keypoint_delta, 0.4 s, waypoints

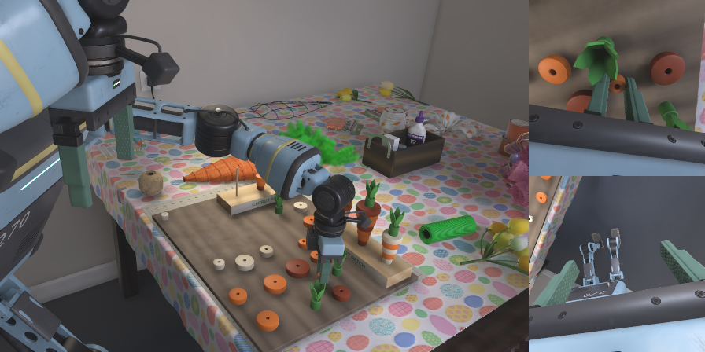R -174 249 478, 0 100 0, -12 0 -99, 110. L 166 672 825, 0 100 -1, 7 -1 -100, 20. Base. Camera 704, 2 46 89, 100 -5 0

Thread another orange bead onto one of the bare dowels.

R500500500 L473462553498500510500500492 B500500500
